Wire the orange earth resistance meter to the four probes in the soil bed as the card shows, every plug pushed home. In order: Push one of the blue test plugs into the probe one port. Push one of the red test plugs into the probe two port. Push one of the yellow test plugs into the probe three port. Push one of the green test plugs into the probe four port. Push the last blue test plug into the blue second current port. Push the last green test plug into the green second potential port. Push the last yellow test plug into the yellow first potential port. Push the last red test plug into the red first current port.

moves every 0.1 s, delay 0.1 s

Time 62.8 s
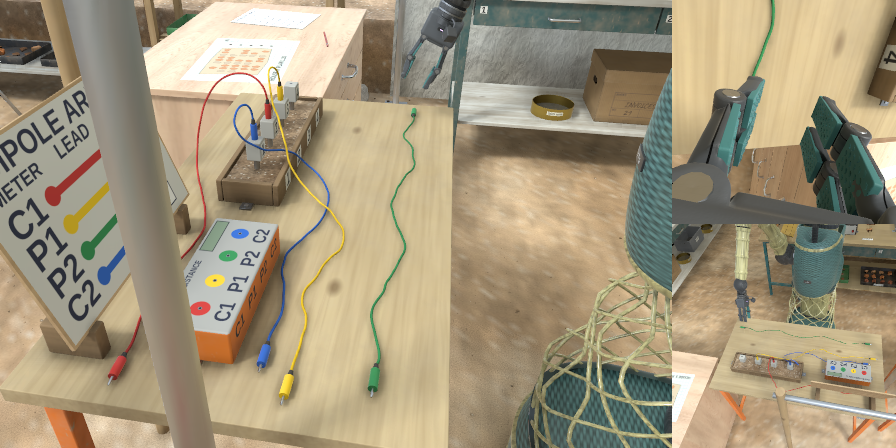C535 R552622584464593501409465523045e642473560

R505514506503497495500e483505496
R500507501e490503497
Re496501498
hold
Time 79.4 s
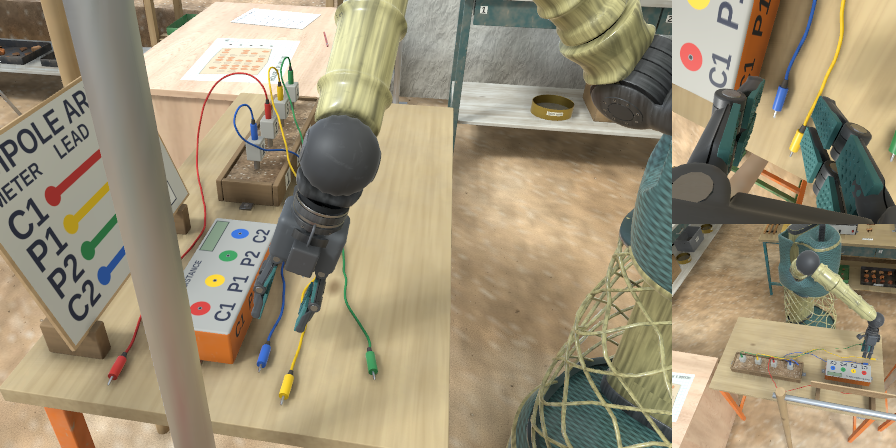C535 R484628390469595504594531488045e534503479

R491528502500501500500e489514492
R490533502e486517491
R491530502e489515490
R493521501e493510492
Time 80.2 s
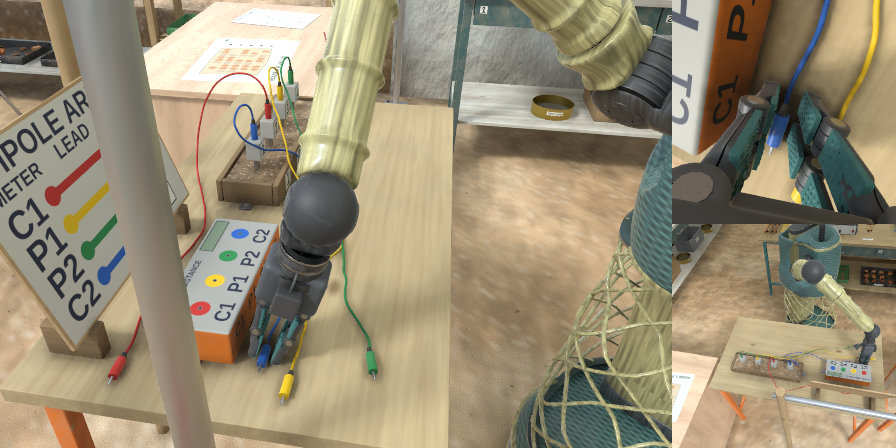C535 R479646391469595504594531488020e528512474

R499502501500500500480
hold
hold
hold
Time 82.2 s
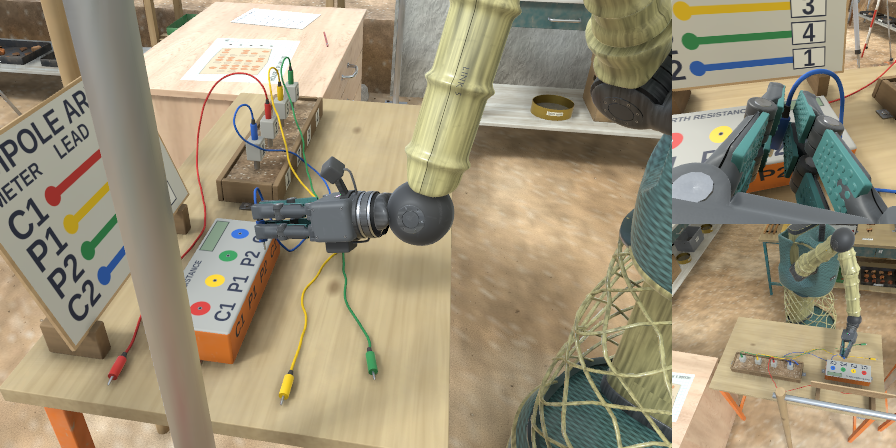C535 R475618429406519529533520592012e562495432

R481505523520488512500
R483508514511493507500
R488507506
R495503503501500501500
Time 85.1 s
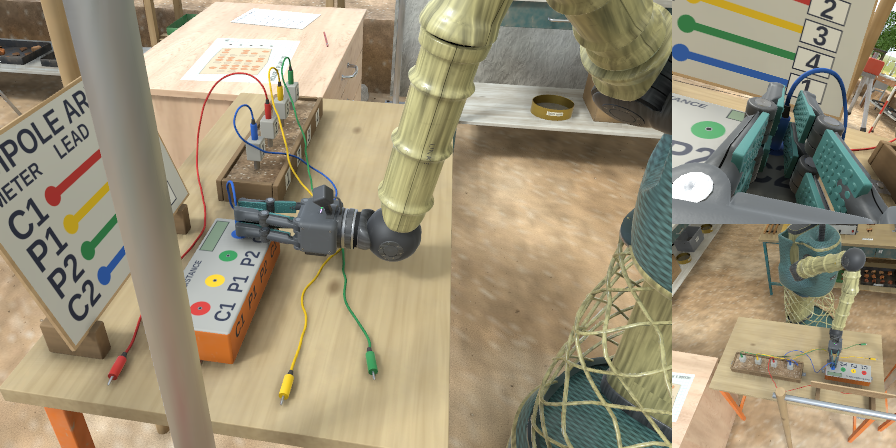C535 R466628440401498516516500599012e550512422

R499510501
hold
hold
R499505501
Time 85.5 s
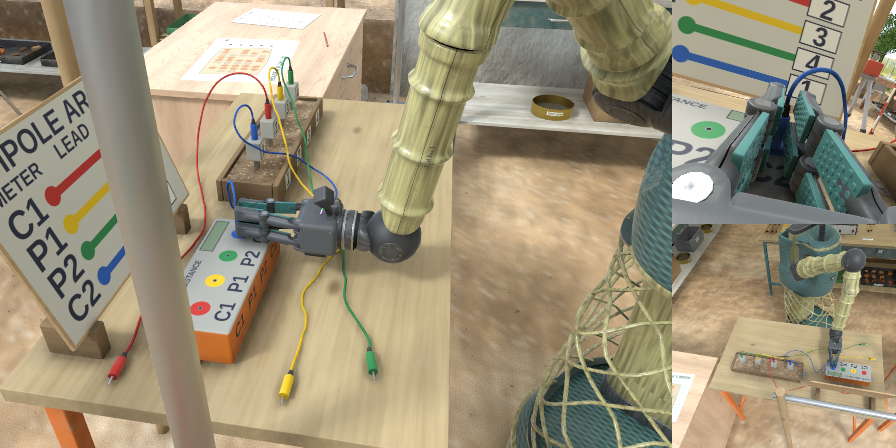C535 R466628440401498516516500599012e550513421

R500501501
R500499500
R500498500
R500497500
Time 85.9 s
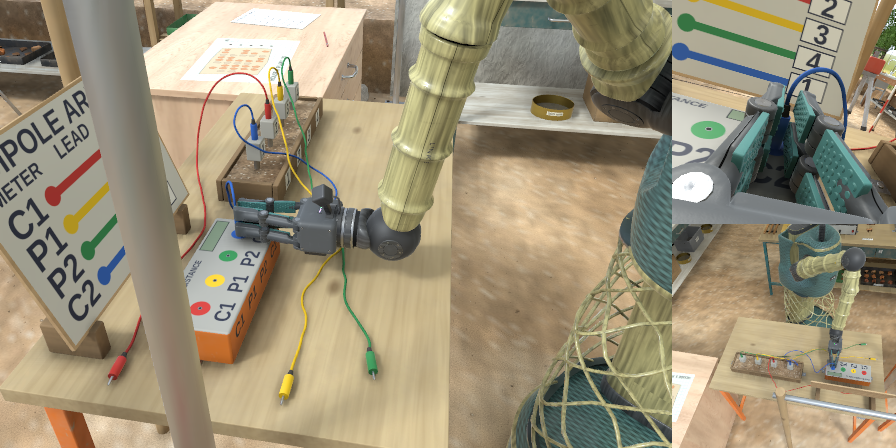C535 R466628440401500516516500599012e551511422

hold
hold
R501499500
hold
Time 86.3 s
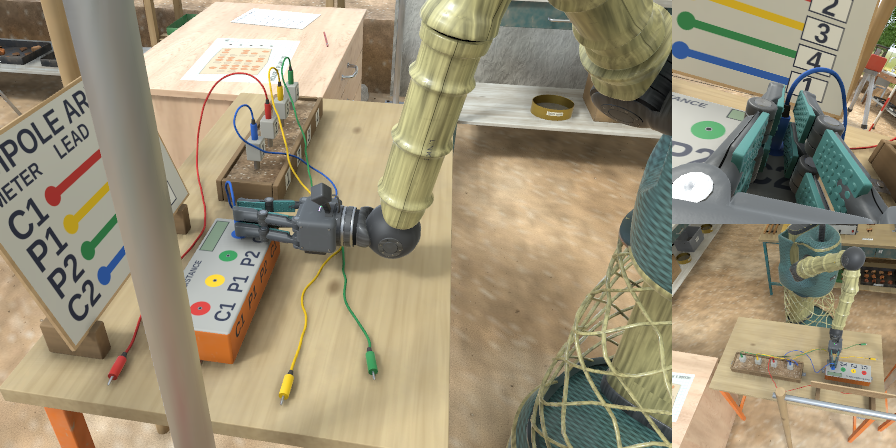C535 R466628440401501516516500599012e551511423

R501499500500500500500
hold
hold
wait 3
R501499500500500500533
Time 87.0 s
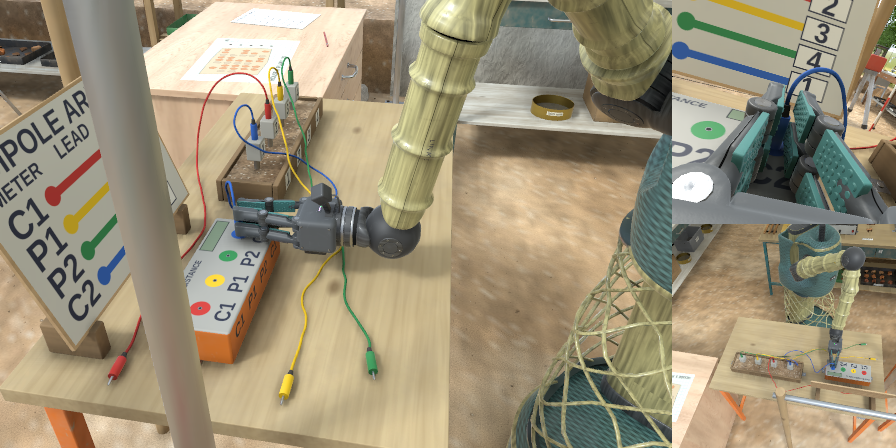C535 R466628440401501516516500599012e551511423

hold
hold
hold
R502500499
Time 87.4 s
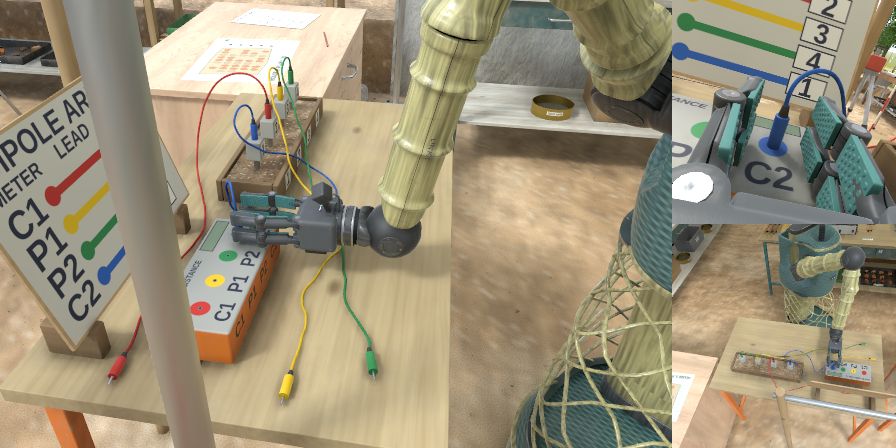C535 R466628440401501516516500599045e551510423

R509499498500500501500
R519496496500501501500
R531491494497503498500
R539484493493506495500e525469511
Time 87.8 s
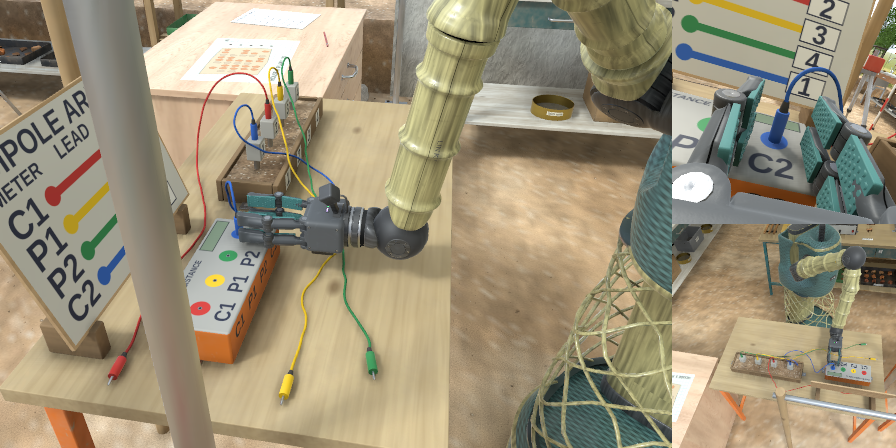C535 R472627439401501517517501599045e556507421

R536477489487513491500e530455527
R529477484482519487500e531452538
R526485476480522485500e524461538
R526495471479523484500e512475534
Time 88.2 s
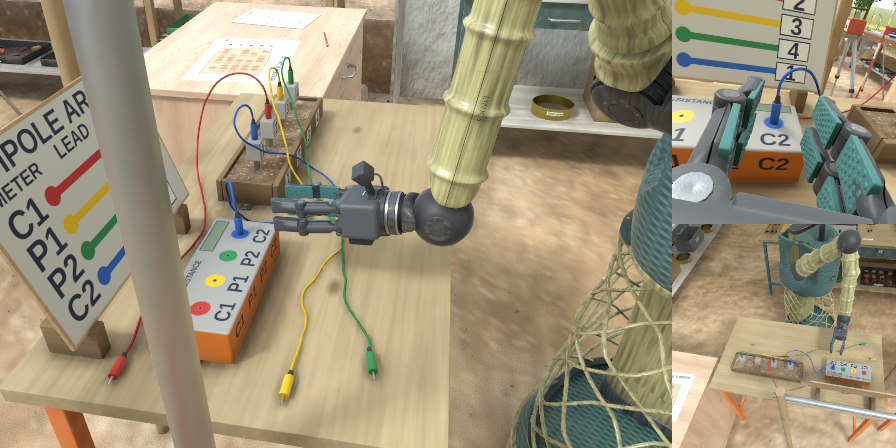C535 R487618434409521535539517591045e568489434

R525501467479523484500e500485532
R526503465477522484500e491491533
R527504465475519485500e485494538
R527504464473516486500e481496543
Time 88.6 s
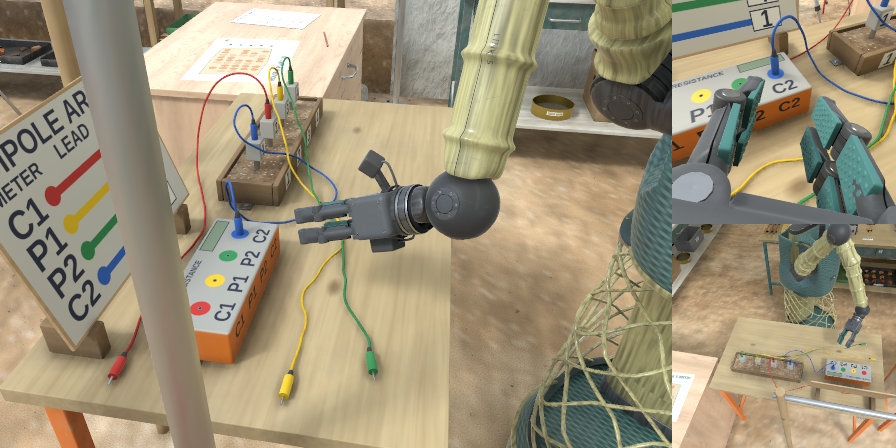C535 R499619419432554550571530564045e565484449

R526504465471512486500e480498548
R525504465469510487500e479500553
R525504466468509487500e477505552
R524505464468509487500e477508549
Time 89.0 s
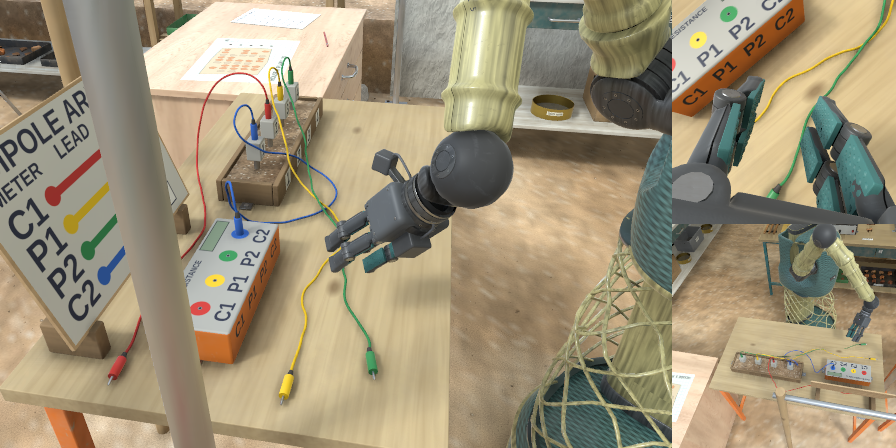C535 R511621404453583530586536535045e557484469

R523508465472508488500e477512536
R520512469477507490500e479514523
R511515479485505493500
R503514489492503496500
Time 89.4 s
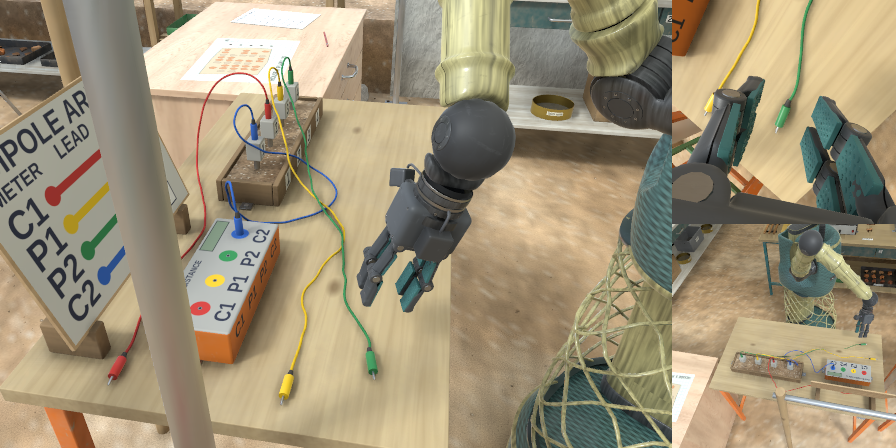C535 R520625391469595501594530512045e549489478

R499509496
hold
hold
hold
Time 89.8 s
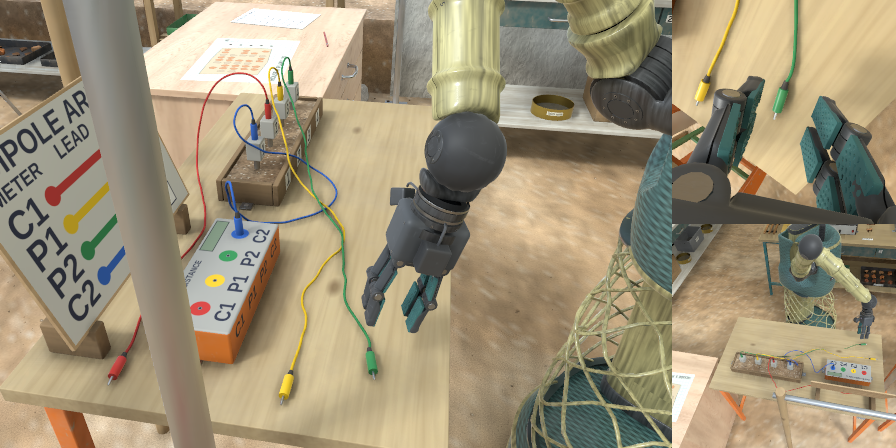C535 R520628389471596498595529509045e547490478

hold
R498508500500500500475
R495517500
R492527499e488512486
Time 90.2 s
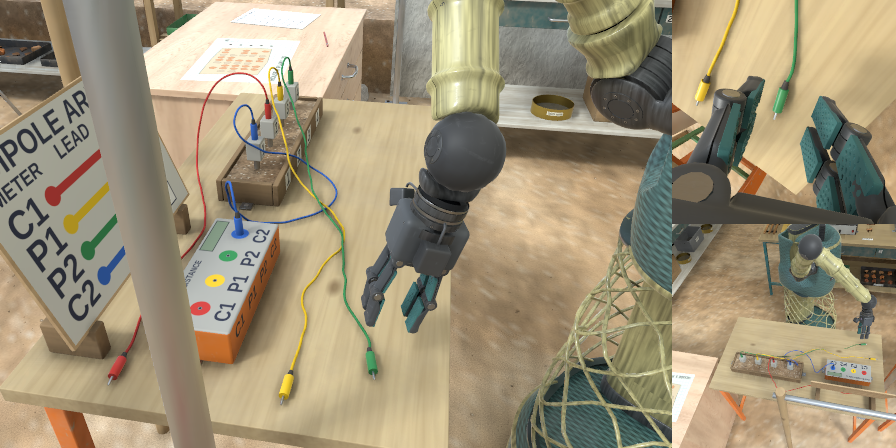C535 R519630389472596497595529509041e546492475

R490532499500501499500
R491529499
R494521499
R498513499
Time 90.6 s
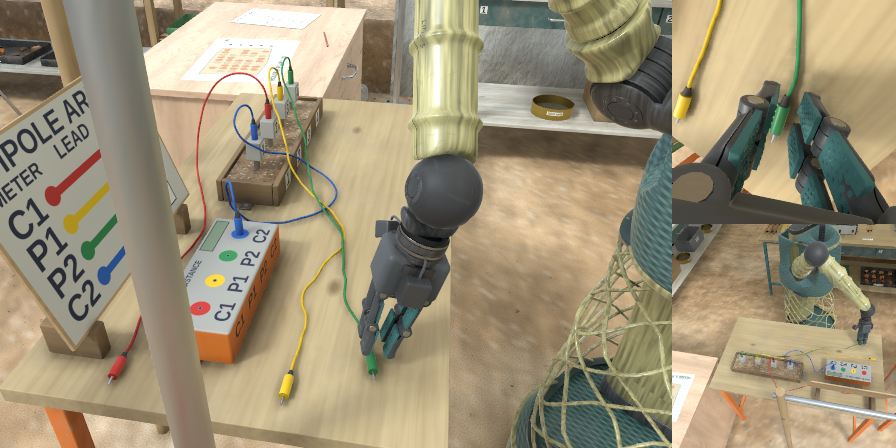C535 R515643389473596498596527509020e541498468

R499508500
R499504501
hold
hold
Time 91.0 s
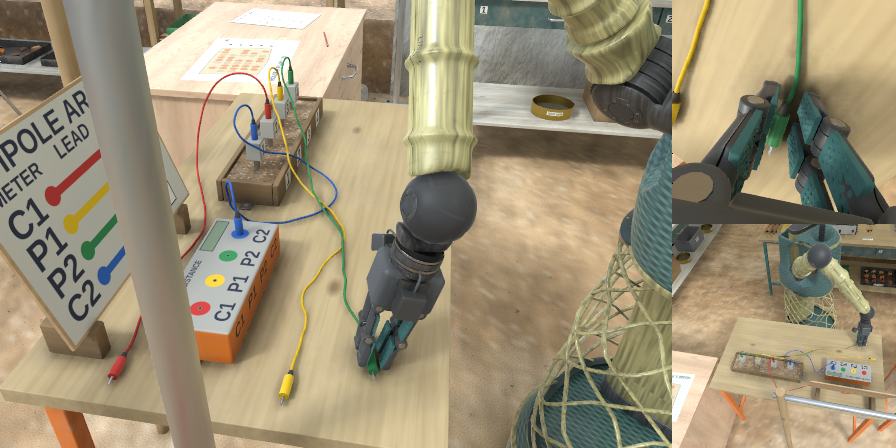C535 R515646388473596498596528509020e541498467

R500501500500500501480
hold
hold
R500501500
R501496501
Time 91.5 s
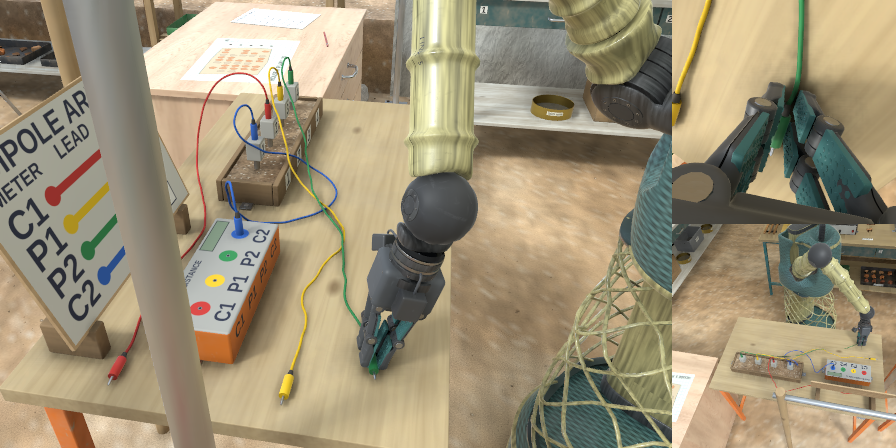C535 R515646389472596498596528508012e541498466

R503488503e502496512
R505474506502499501500e509488518
R505460512506496504500e520478519
R497457518514492509500e528475506
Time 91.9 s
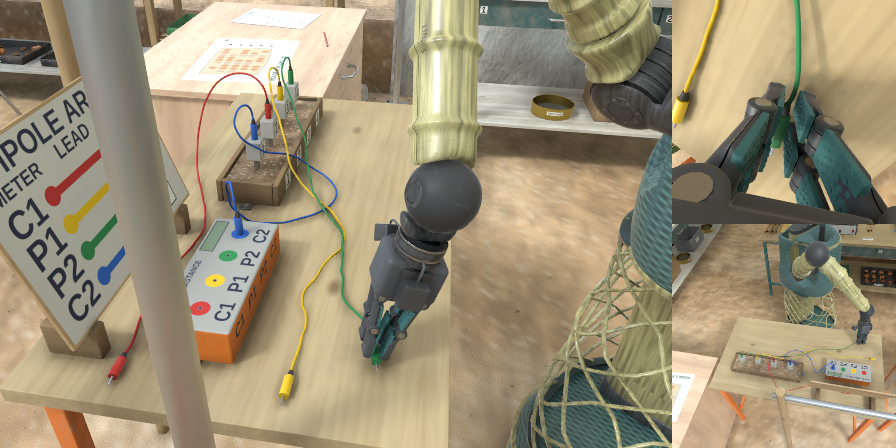C535 R516638391470596499595530511012e546492473

R483464523523489514500e532476484
R471475525529487517500e533482462
R465484524532486518500e531489447
R463489523532485519500e528497440
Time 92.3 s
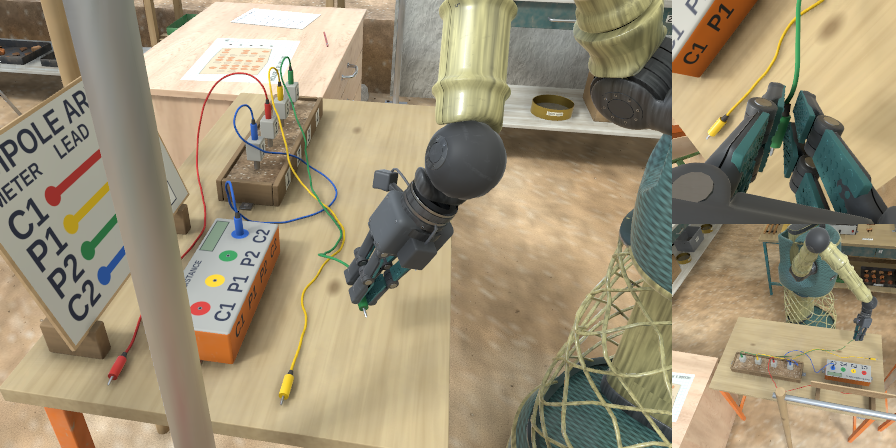C535 R509625400453586519585539535011e556486466

R462491523532483520500e526503438
R462492523531482520500e524508440
R463493522530481521500e519513443
R462493522528479521500e513519446
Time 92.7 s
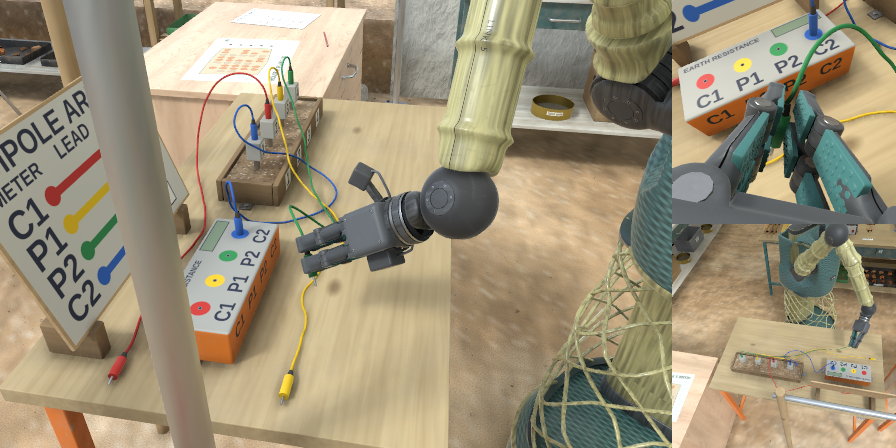C535 R490620411422550537557534575011e568488437

R461494521528479520500e505525450
R461497520527481519500e495532456
R461502518523484517500e485538462
R466506514517488512500e482535472
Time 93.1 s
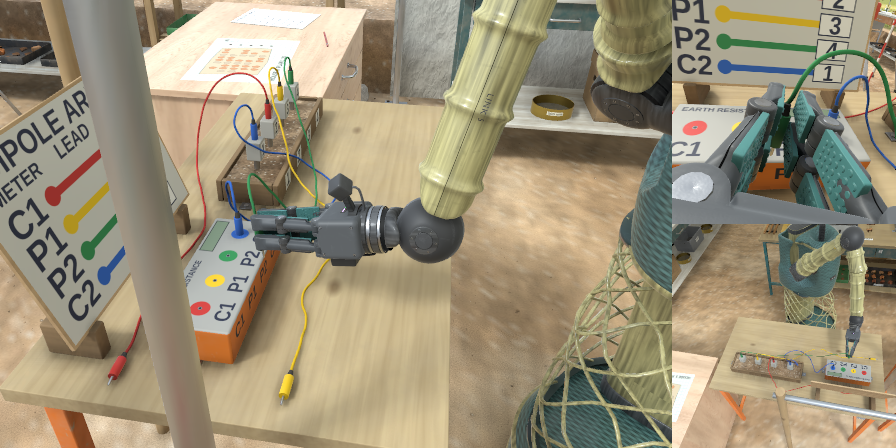C535 R475618419405516526528514595011e569496422

R475509508510493507500e483526484
R485507504504498503500
hold
hold
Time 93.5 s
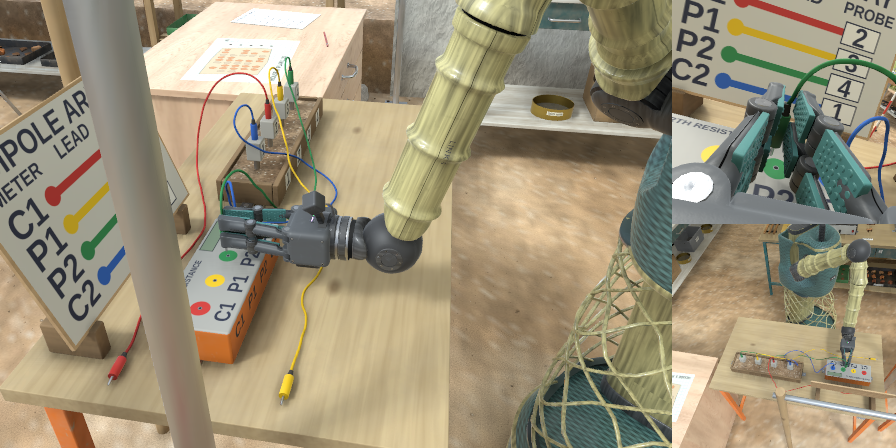C535 R463621423401500516516500599012e562508414

hold
R500500500
hold
hold
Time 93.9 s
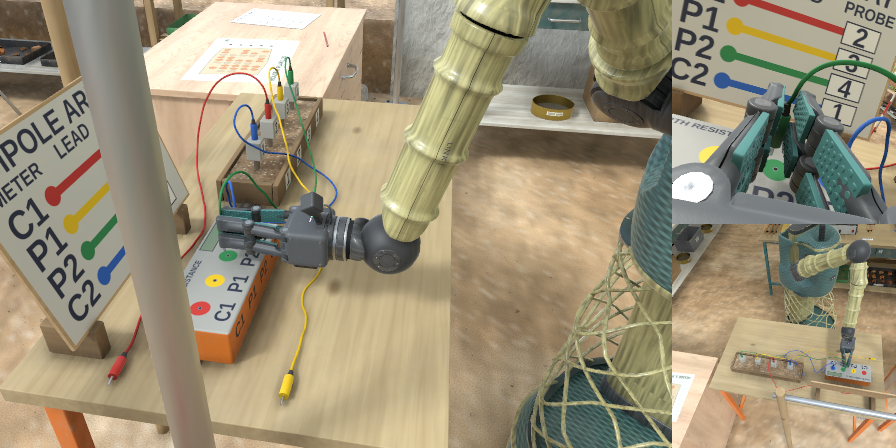C535 R463621423401500516516500599012e562508414

R500500500
hold
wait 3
R501503505
R502507509
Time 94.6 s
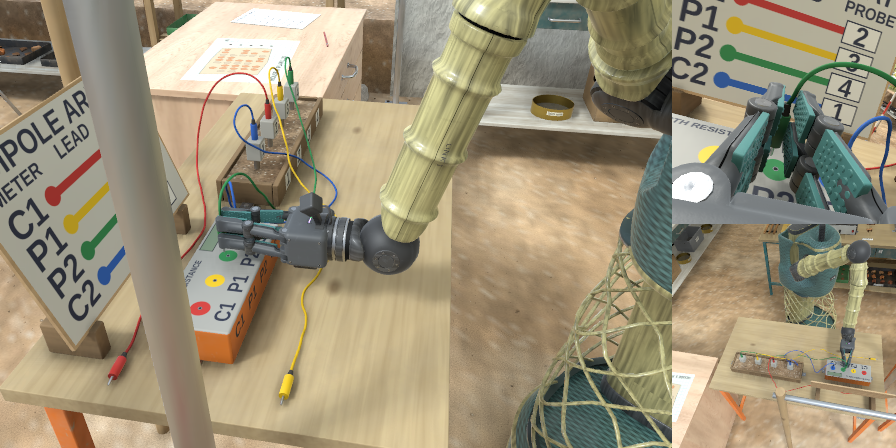C535 R463622424401500516516500599012e561508414

R501508506
R500507502
R501508500
R501509500
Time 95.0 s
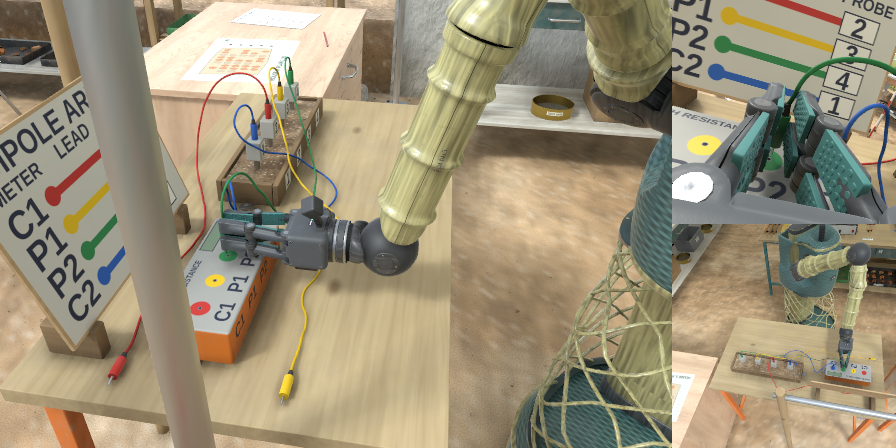C535 R463625426401500516516500599012e559511413

R500508499
R500508499
hold
hold
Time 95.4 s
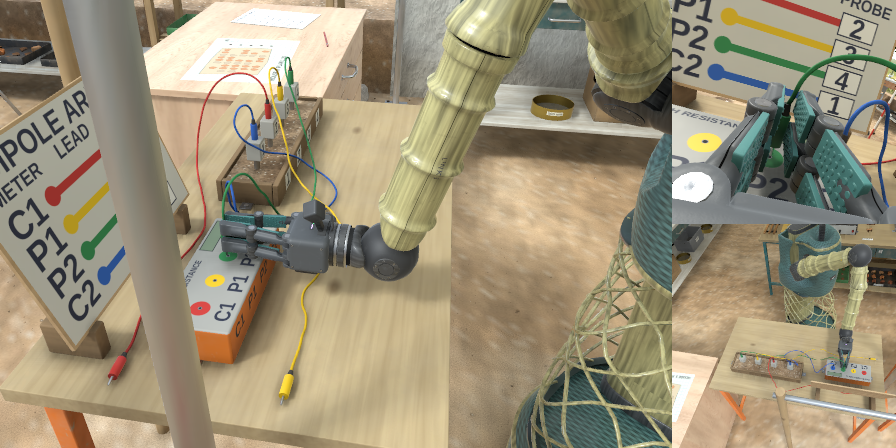C535 R463625426401498517517500599011e559512412

R500502500
R500498500e502492507
R500497500e501493507
R501496499
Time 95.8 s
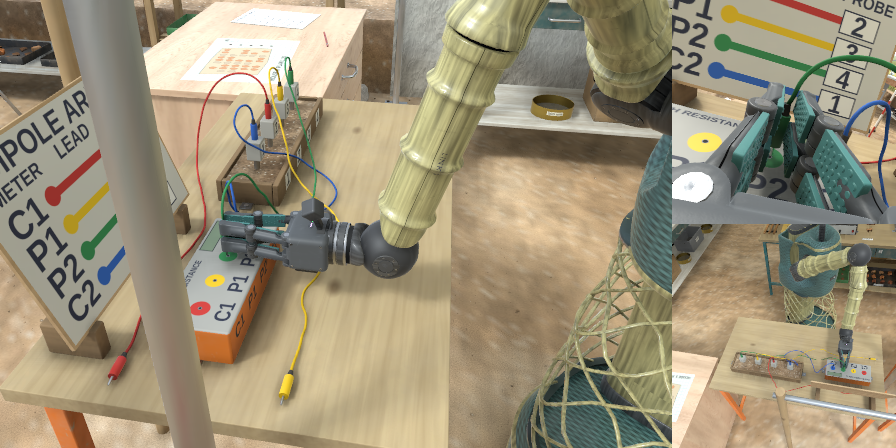C535 R463624426401500516516500599011e559510414

R501499499
R501502500
R500506500
R500508500
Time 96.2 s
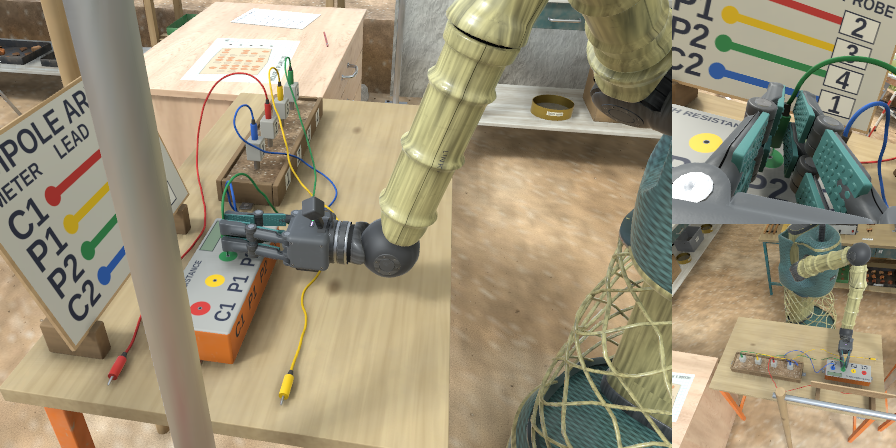C535 R464625426401500516516500599012e559511414

R500506500
hold
hold
hold
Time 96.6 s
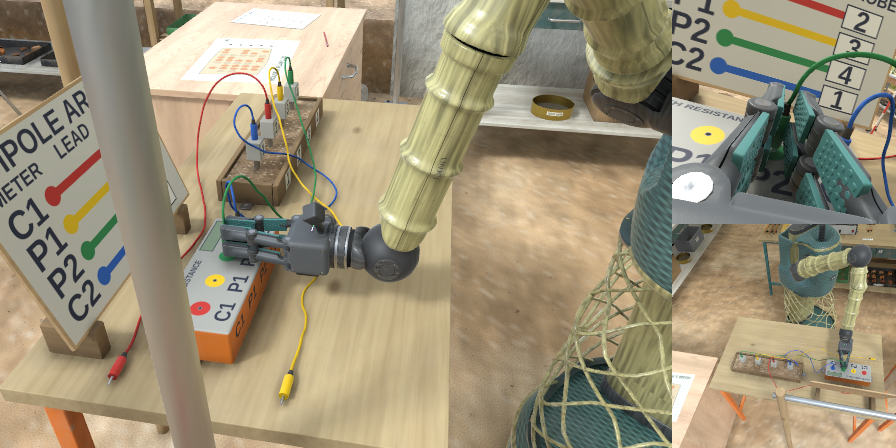C535 R464627426401500516516500599011e558512413

R500504500
R499507500
R499509501
R499510501
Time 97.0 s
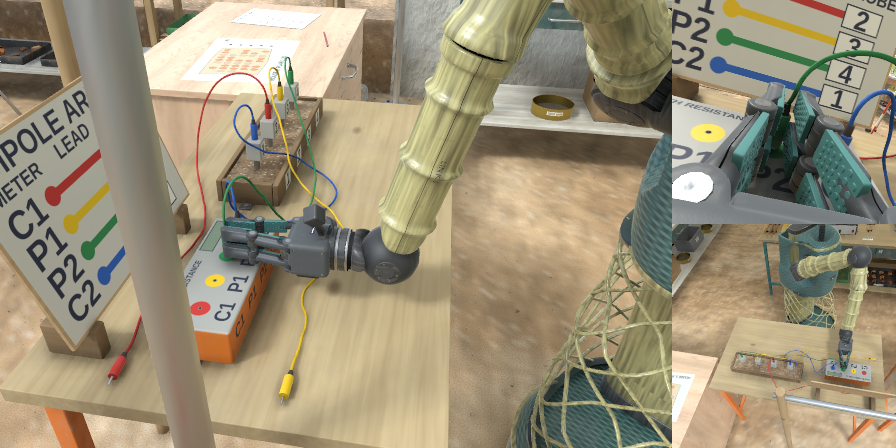C535 R464627426401499516516500599011e558513412

R499510501
R499508501500500499500
hold
hold
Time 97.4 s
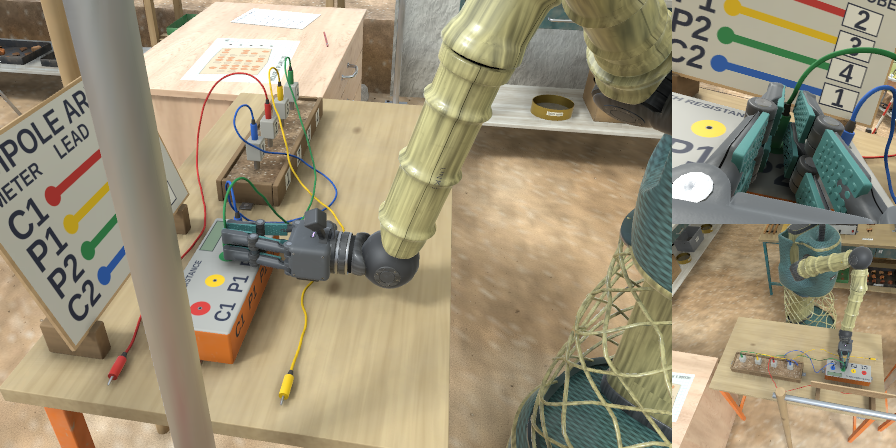C535 R464628426401498516516500599011e557515411

R498505501
R498502501
R499500501e499495505
R499498501
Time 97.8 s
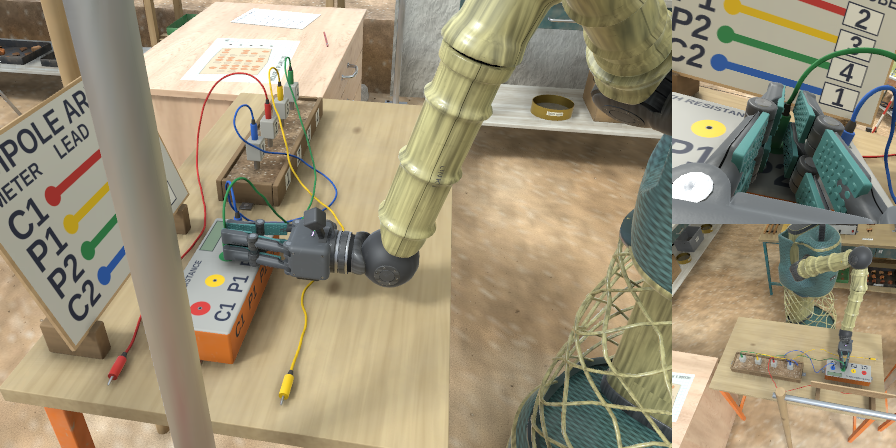C535 R464628426401500516516500599011e557514412

hold
hold
R501499500
hold
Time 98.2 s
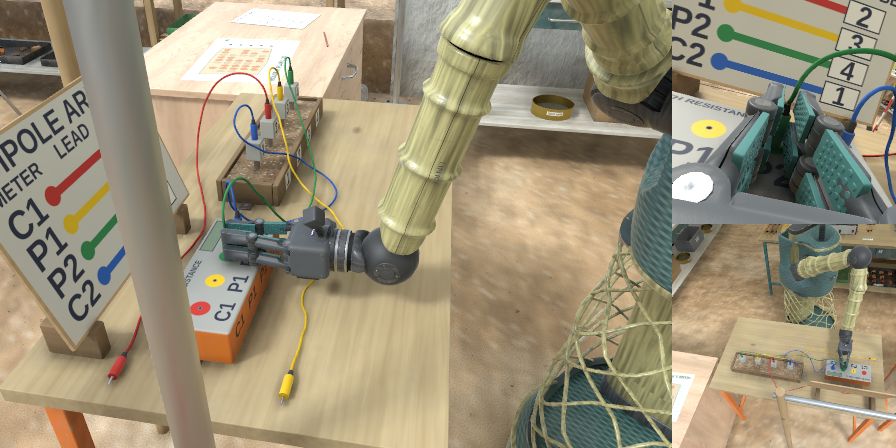C535 R464628426401500516516500599011e557513413

hold
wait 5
R501499500500500500533
hold
hold
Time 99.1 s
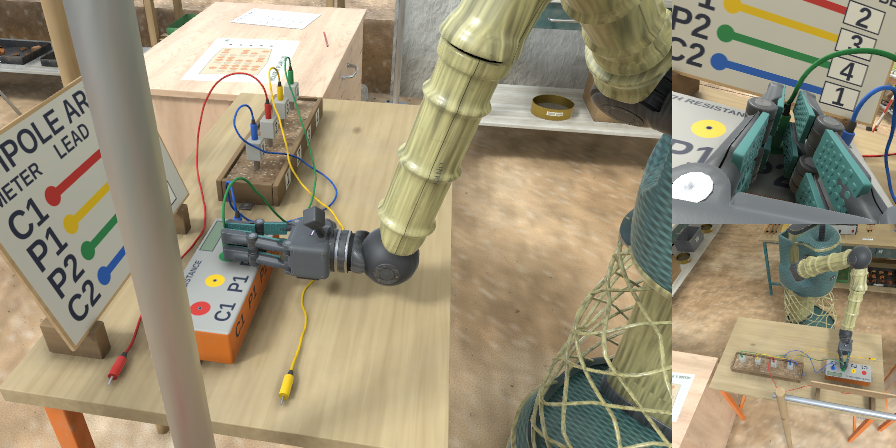C535 R464628426401500516516500599018e557513413

hold
hold
hold
R502500500
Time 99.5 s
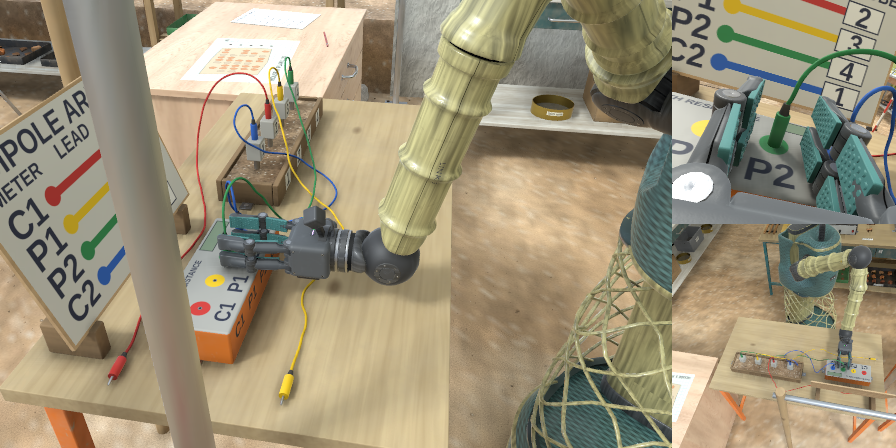C535 R464628426401500516516500599045e557513413

R508500499
R518497497499500500500
R532489495495502497500
R539481492488505493500e525461520
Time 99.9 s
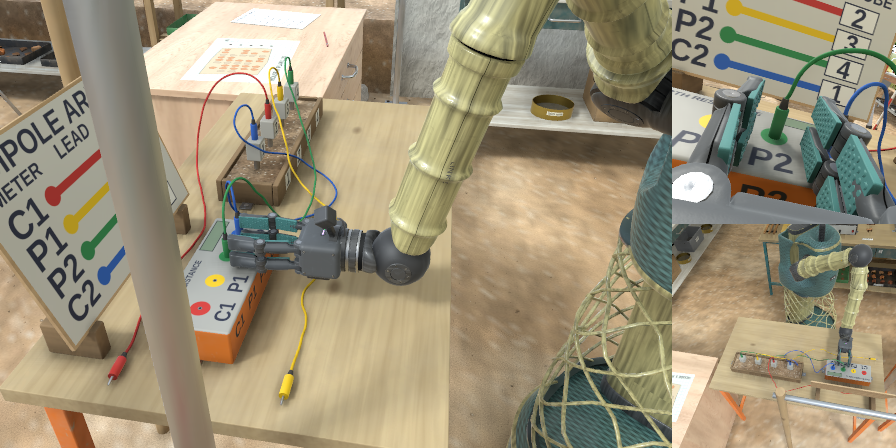C535 R472627424401503517517503598045e562509412

R532477485479510488500e521450541
R521480478472515484500e513451555
R514488470469518483500e503464556
R512496465468519483500e491478551
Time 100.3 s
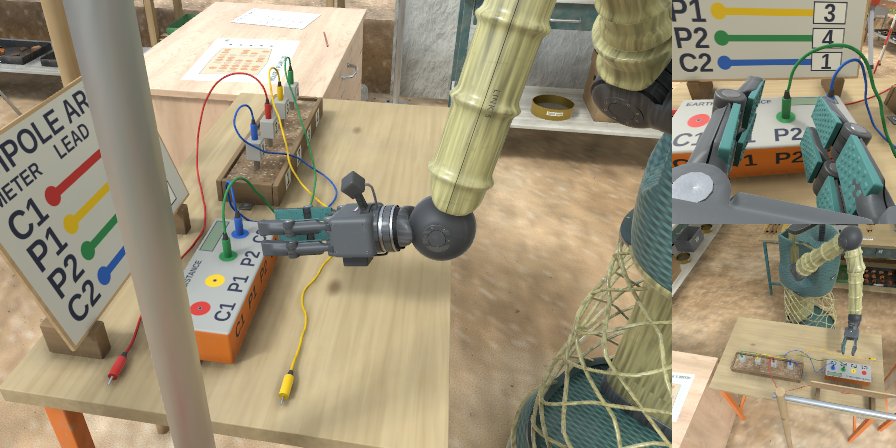C535 R483619416410531530540533586045e568490432

R510501464467520483500e482488548
R509503465467520482500e475496547
R509504465468520482500e471503547
R510504463468521482500e467509545
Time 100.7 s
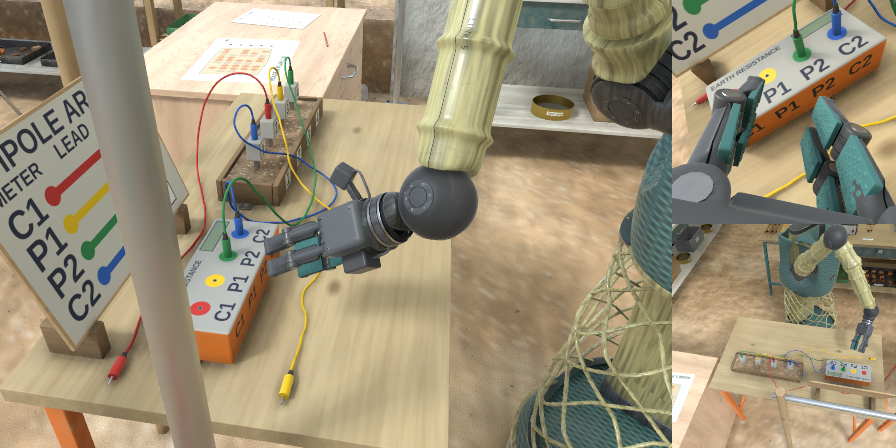C535 R488620400433567531572551547045e558488452

R510504463469521483500e466514541
R509505462470521483500e466518536
R509509461474520483500e467522526
R507512464479517485500
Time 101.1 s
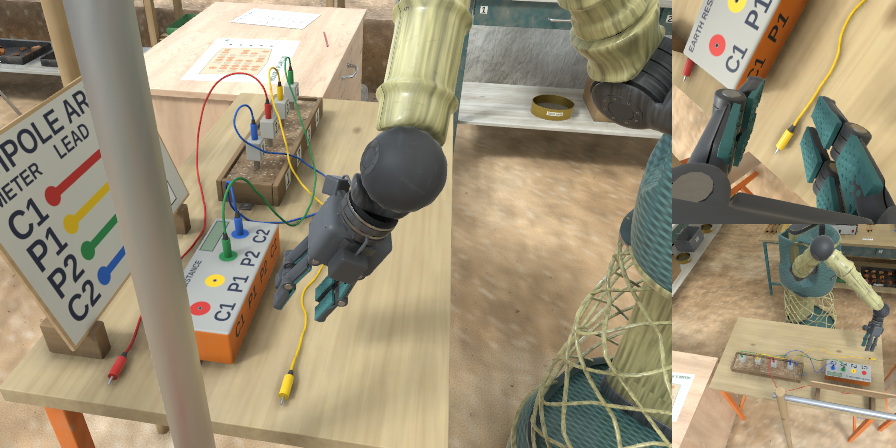C535 R492622386457589516590543505045e548493463

R502515476486511490500
R499514489492506495500
R499509496
hold
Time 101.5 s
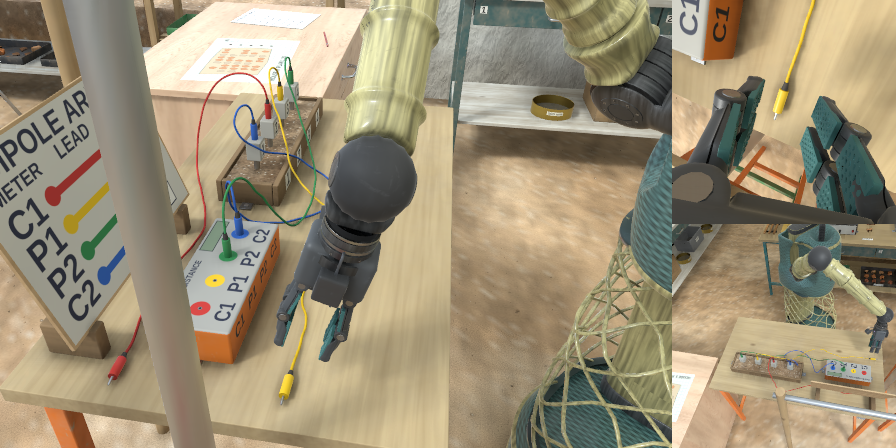C535 R493628377471596505594530484045e538501466

hold
hold
hold
R499501500500500500475
R498508500
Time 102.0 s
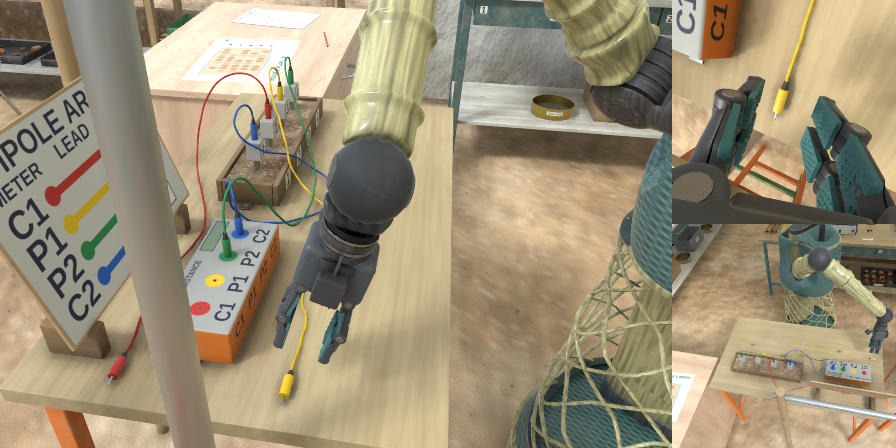C535 R493628377471596505594530485045e538501466

R495516501
R492527502e489514492
R490532502e487518491
R491530502
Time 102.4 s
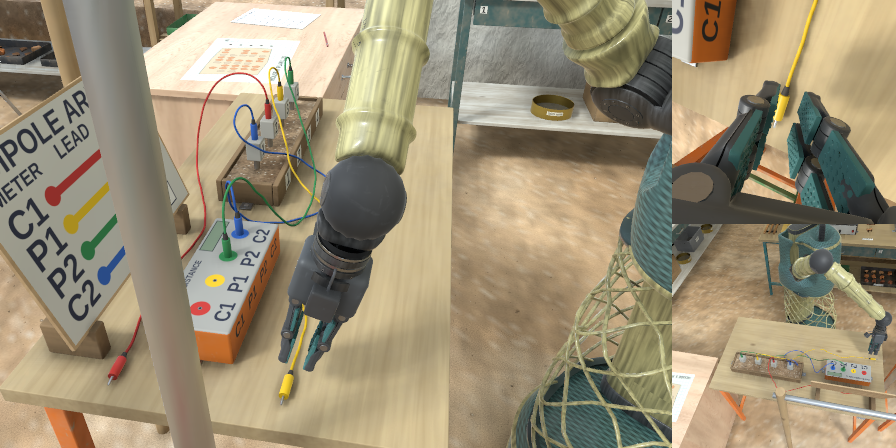C535 R490637378471596505594529485020e534506463

R494521501
R497512500
R498508500
hold
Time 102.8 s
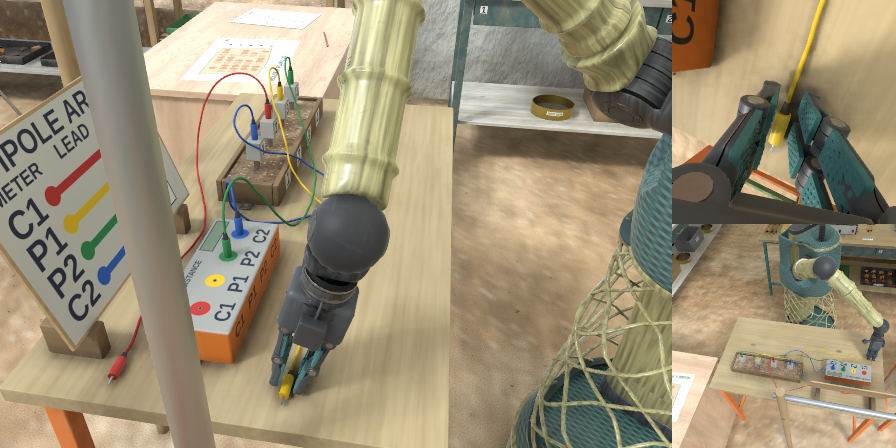C535 R487645378471596505594530485020e532510460

hold
R500502500500500500480
hold
hold
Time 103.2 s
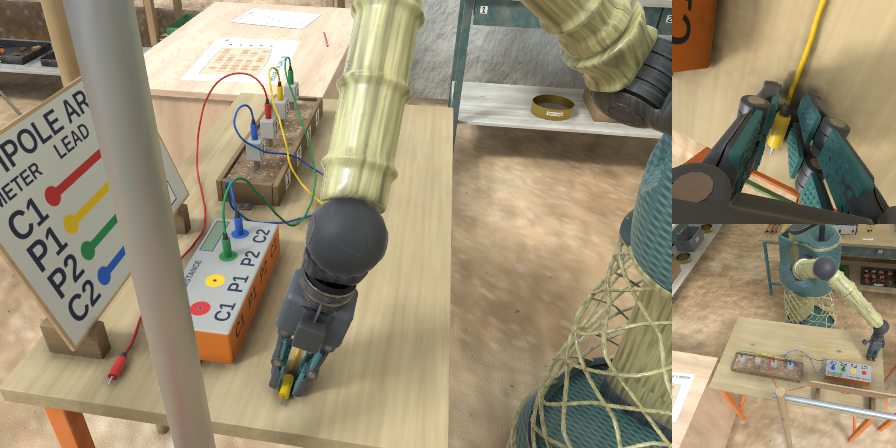C535 R487646378471596505594529485012e532510460

hold
R500500501
R502492502
R505482503500500501500
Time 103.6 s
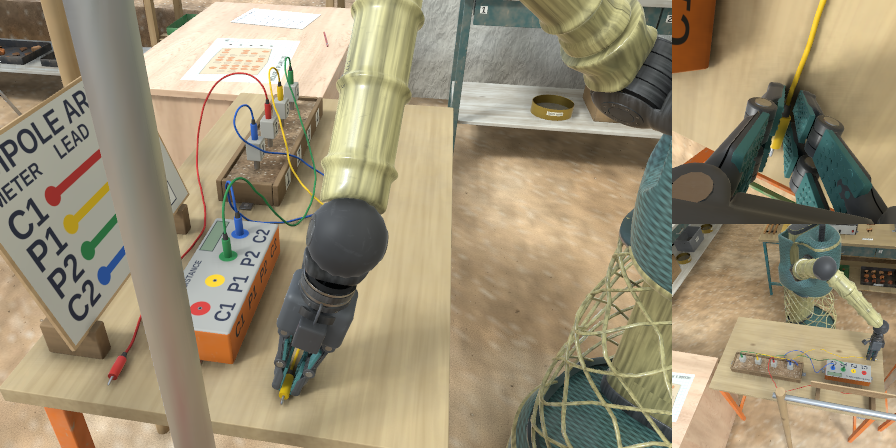C535 R487646378471596505594529485012e532510460

R508468506502495504500e514479511
R508458511506489509500e523470511
R501461516512481515500e533467499
R493470519518475520500e539468484
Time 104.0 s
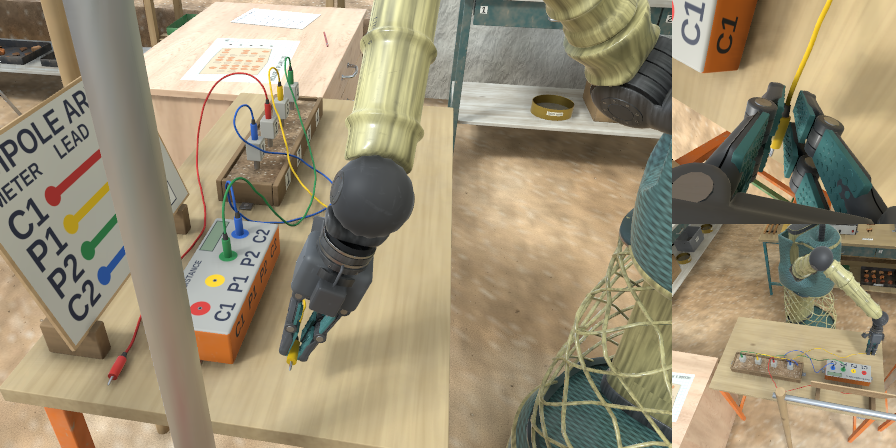C535 R490631382461592506592539498012e539501464

R487479519522474523500e540473472
R484484520525474523500e538480462
R483489520528476523500e535489455
R483491519530479523500e531497451
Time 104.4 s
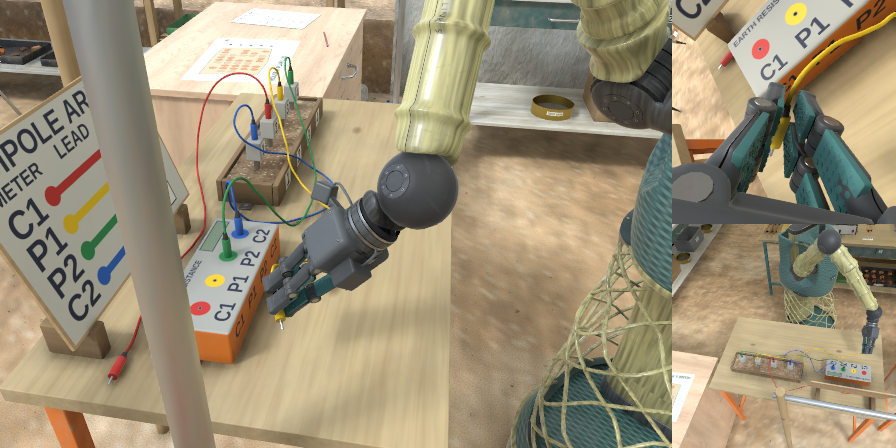C535 R483622392426567512561558553012e559488450

R482493518532482522500e527505445
R481493518534484522500e524513441
R480494519535487522500e520522439
R478496520535490521500e515531438
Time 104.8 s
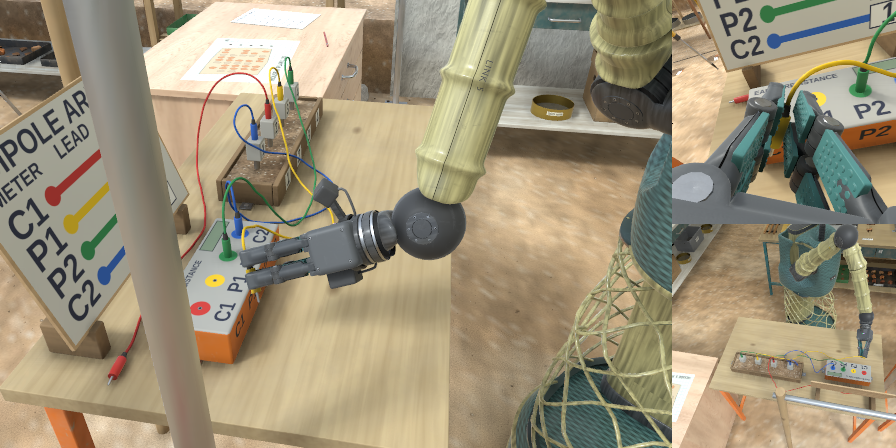C535 R474619401406531516527536589012e569493427

R475500520533494519500e507539442
R474503518529497517500e498543450
R477506512518499511500
R483508506508500505500
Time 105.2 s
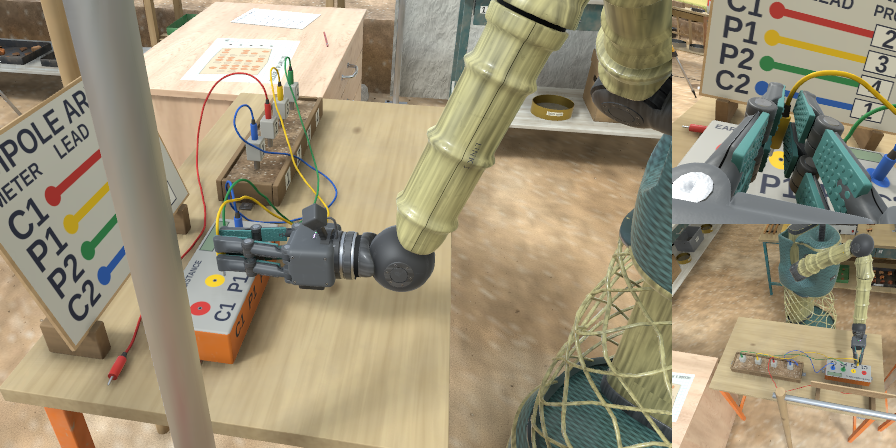C535 R463619408401502516516503599012e569508407

R492506503503500502500
R497502501
hold
hold
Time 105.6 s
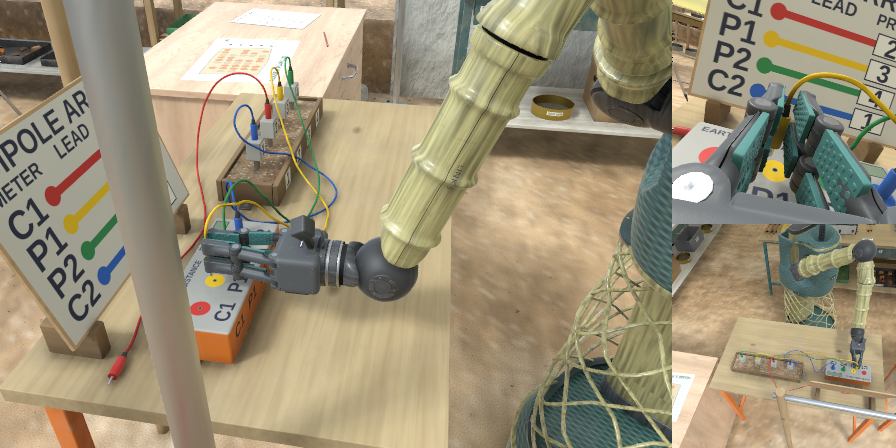C535 R461621409401500516516500599012e568511406

hold
hold
hold
hold
R501504504
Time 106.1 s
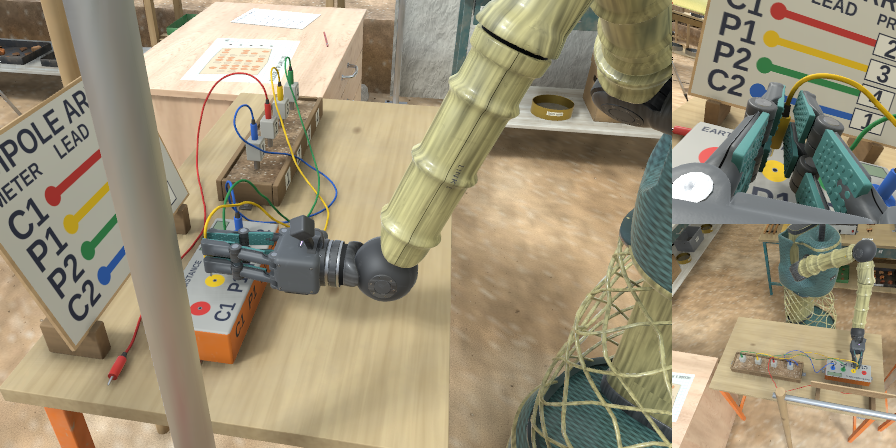C535 R461621409401500516516500599012e568511406

R502508507
R501508505
R500506502
R501507500
